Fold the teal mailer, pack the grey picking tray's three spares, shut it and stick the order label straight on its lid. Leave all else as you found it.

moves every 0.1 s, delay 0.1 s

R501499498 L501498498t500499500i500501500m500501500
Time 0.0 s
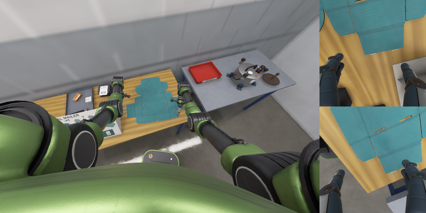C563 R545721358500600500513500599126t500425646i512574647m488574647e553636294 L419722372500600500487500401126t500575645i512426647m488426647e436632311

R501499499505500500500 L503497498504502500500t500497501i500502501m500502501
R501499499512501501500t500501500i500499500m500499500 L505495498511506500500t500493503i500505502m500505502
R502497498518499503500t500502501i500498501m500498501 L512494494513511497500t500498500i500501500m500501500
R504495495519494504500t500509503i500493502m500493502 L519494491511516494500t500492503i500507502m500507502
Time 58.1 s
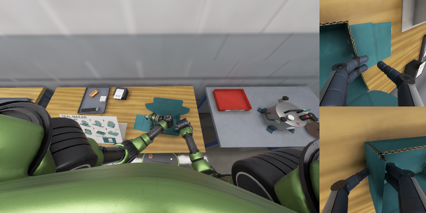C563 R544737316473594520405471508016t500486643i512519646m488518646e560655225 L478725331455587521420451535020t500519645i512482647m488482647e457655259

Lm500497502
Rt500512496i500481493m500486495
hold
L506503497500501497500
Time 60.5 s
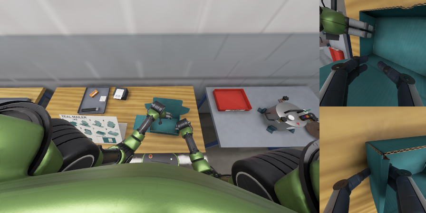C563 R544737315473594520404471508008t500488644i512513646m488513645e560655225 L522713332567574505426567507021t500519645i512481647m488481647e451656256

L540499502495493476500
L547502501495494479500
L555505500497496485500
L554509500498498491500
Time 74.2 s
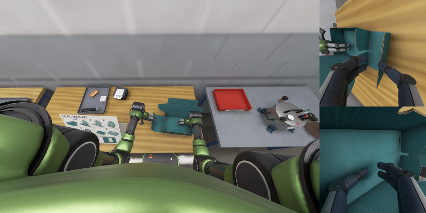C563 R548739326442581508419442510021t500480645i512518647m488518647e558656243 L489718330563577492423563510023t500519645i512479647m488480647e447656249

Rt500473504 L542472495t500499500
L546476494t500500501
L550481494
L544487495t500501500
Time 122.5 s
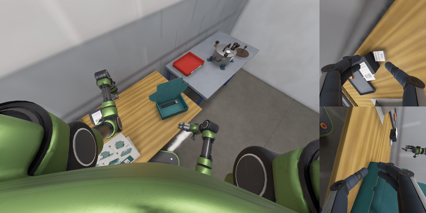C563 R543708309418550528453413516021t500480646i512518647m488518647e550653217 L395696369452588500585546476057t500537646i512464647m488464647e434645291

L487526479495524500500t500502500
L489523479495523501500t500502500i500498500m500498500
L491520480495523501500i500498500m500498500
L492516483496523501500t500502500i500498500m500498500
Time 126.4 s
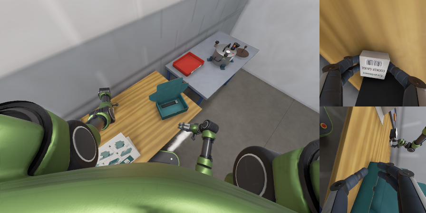C563 R543708310418550528453413516021t500480646i512518647m488518647e550653217 L384734358478597506517510402053t500538645i512468646m488468646e425637303

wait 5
L506481502502500501500
L512462504503501502500
L520448504508503503500
L527445502513505505500
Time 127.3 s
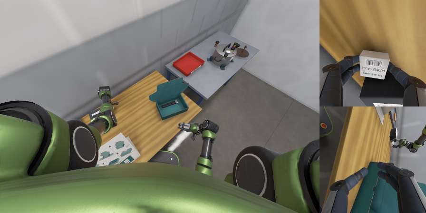C563 R543708309418550528453413516021t500480646i512518647m488518647e550653216 L388725359477597510516513402053t500538645i512468646m488468646e430643295

L535450497516509505500
L543458493516515505500
L548465489513519505500
L550468485511522504500
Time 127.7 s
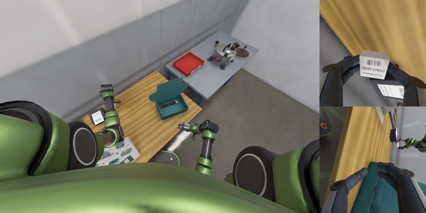C563 R543708310418550528453413516021t500480646i512518647m488518647e550653217 L400710359475592530501531405053t500538645i512468646m488468646e440652277

L550468481509522504500
L550467477508523503500
L551467475507523503500
L552468476507524503500
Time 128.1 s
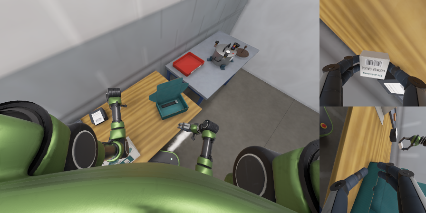C563 R543708310418550528453413516021t500480646i512518647m488518647e550653217 L417699353481588544475539411053t500538645i512468646m488468646e447655259

L554472479506524502500
L557475482504524501500
L560481486503524500500
L564487490502524499500
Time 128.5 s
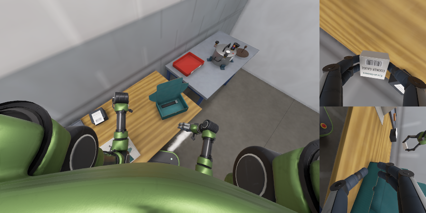C563 R543708310418550528453413516021t500480646i512518647m488518647e550653217 L436691347492585553451543424053t500538645i512468646m488468646e448656247

L566494494501524499500
L568500497499523498500
L568505500498522498500
L568509503497520499500
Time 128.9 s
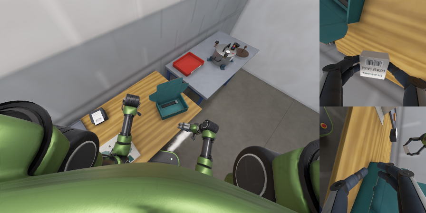C563 R543708310418550528453413516021t500480646i512518647m488518647e550653217 L458690346507585553433544440053t500538645i512468646m488468646e447656246

L568513506496519500500
L568516509495518501500
L568517512495517502500
L567518515495515503500
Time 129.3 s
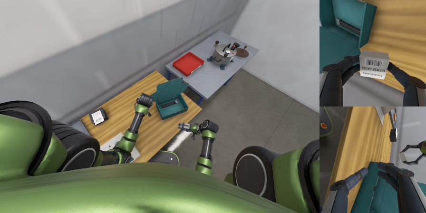C563 R543708310418550528453413516021t500480646i512518647m488518647e550653217 L481695348517587546421540453053t500538645i512468646m488468646e450656255

L566517518495513505500
L565516521494512506500
L566513521494511508500
L567511520494511508500
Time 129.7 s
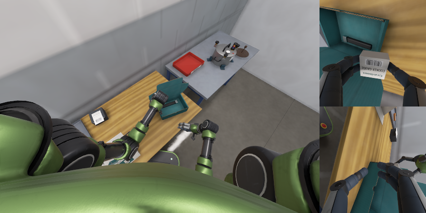C563 R543708310418550528453413516021t500480646i512518647m488518647e550653217 L503701355516591538413531462053t500538645i512468646m488468646e461653270

L563513516493508510500
L556518511491505511500
L539516506492502509500
hold
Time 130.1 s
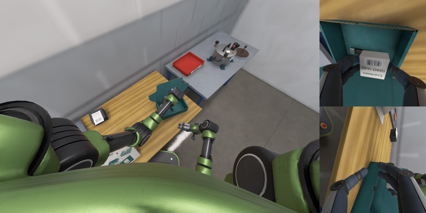C563 R543708309418550528453413516021t500480646i512518647m488518647e549653217 L522707359507596528407517467053t500538645i512468646m488468646e477644285

L506503499
hold
hold
hold
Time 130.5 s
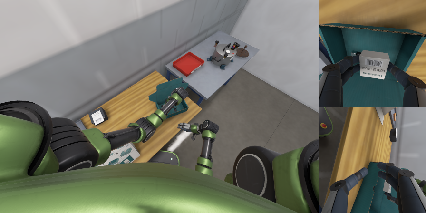C563 R543708309418550528453413516021t500480646i512518647m488518647e550653217 L524708359506596526407515467053t500538645i512468646m488468646e480643286

hold
hold
hold
L498500499
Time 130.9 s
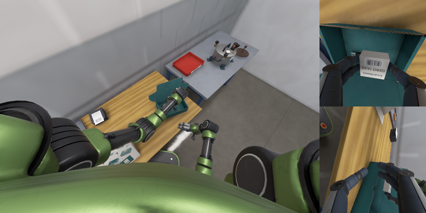C563 R543708309418550528453413516021t500480646i512518647m488518647e549653217 L524708359506596526407515467053t500538645i512468646m488468646e480643286

hold
hold
hold
L500521498498499502500
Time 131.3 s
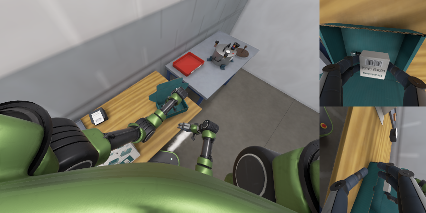C563 R543708309418550528453413516021t500480646i512518647m488518647e549653217 L524708359506596526407515467053t500538645i512468646m488468646e480643286

L501542495497498503500
L500555491497498503500
L498555487498498502500
L497546488
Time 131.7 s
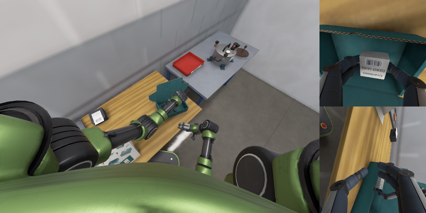C563 R543708309418550528453413516021t500480646i512518647m488518647e549653217 L524724357502597523407511464053t500538645i512468646m488468646e484639290

L497535492t500492499i500506499m500507499
L498521496t500497500i500502500m500502500
Lt500501500i500499500m500499500
Lt500502500i500498500m500498500
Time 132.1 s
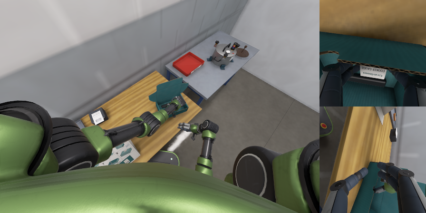C563 R543708309418550528453413516021t500480646i512518647m488518647e549653217 L524733356502597523407510464055t500539645i512467647m488466647e487636293

Lt500503500i500497500m500497500
Lt500504500i500496500m500496500
Lt500504500
Lt500504500
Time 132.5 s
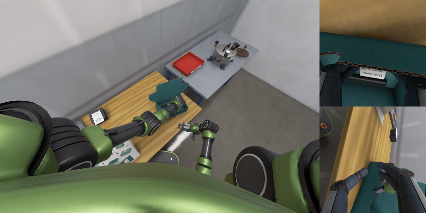C563 R543708310418550528453413516021t500480646i512518647m488518647e549653217 L524733356502597523407510464061t500541645i512463646m488463647e487636293

Lt500504500
Lt500504500
hold
Lt500504501
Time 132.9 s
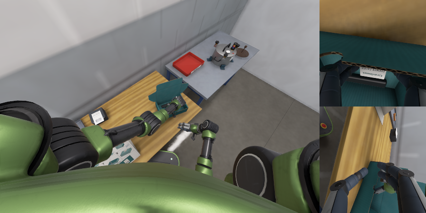C563 R543708310418550528453413516021t500480646i512518647m488518647e549653217 L524733356502597523407510464064t500543644i512462646m488462647e487636293

hold
hold
Lt500502500
Lt500501500
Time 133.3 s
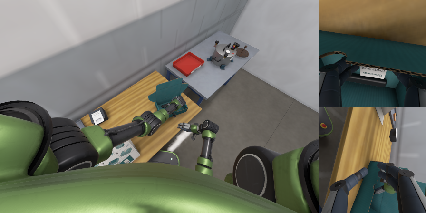C563 R543708310418550528453413516021t500480646i512518647m488518647e549653217 L524733356502597523407510464066t500545645i512462646m488462647e487636294

hold
hold
L500479500t500499500
L500457500501501499500
L497439501503504497500t500497500i500498500m500498500
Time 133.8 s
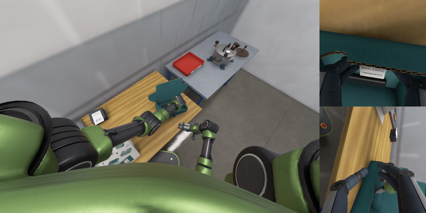C563 R543708309418550528453413516021t500480646i512518647m488518647e549653217 L524730356502597523407510464066t500545645i512462646m488462647e485638291

L489436498504507495500t500497500
L471447496502512497500i500498500m500498500
L452463494499516501500
L437478492494519506500i500499500
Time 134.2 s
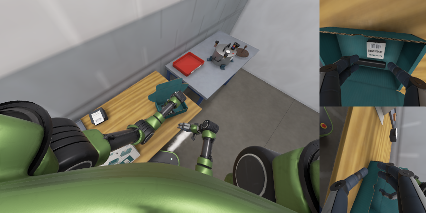C563 R543708310418550528453413516021t500480646i512518647m488518647e549653217 L519711356508596525405515473065t500542645i512461646m488460647e473647281

L431487489491519509500
L430492487489518511500
L431494485488516512500
L432492485488514512500
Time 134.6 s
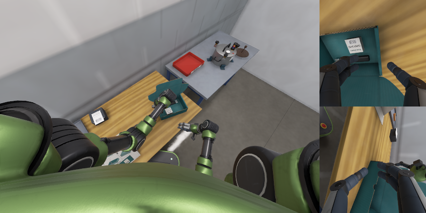C563 R543708310418550528453413516021t500480646i512518647m488518647e550653217 L497707352503599514400504493065t500542645i512460646m488460647e463652274

L432490487487512512500
L432487490487509512500
L433485494487507513500
L433482499488504513500t500499500i500501500m500501500
